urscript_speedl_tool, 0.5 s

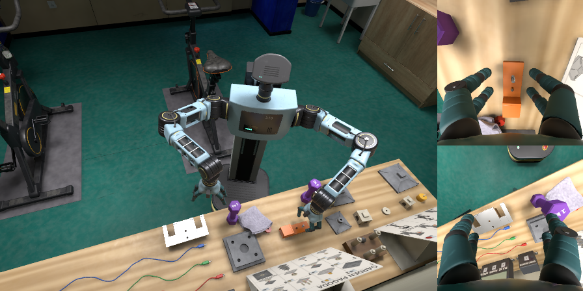R 3 981 505, 0 100 0, 99 0 -10, 112, tips 19 -66 131, 19 66 131, -19 66 131, -19 -66 131. L 461 1147 475, 0 100 0, 31 0 -95, 59, tips 19 38 131, 19 -38 131, -19 -38 131, -19 38 131. Base. Camera 1206, 3 78 62, 100 -4 0

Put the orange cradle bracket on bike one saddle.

speedl(in_tool([0.000, 0.000, 0.000, 0.00, 0.00, 0.00]), a=5) # right
rq_move(0) # right
set_thumb([0.000, 0.000, 0.000]) # right
set_index([0.000, 0.000, 0.000]) # right
set_middle([0.000, 0.000, 0.000]) # right
set_ring([0.000, 0.000, 0.000]) # right
speedl(in_tool([-0.006, 0.007, 0.072, 0.00, 0.00, 0.06]), a=5) # left
rq_move(119) # left
set_thumb([0.000, 0.000, 0.000]) # left
set_index([0.000, 0.000, 0.000]) # left
set_middle([0.000, 0.000, 0.000]) # left
set_ring([0.000, 0.000, 0.000]) # left
set_base([0.000, 0.000, 0.000])
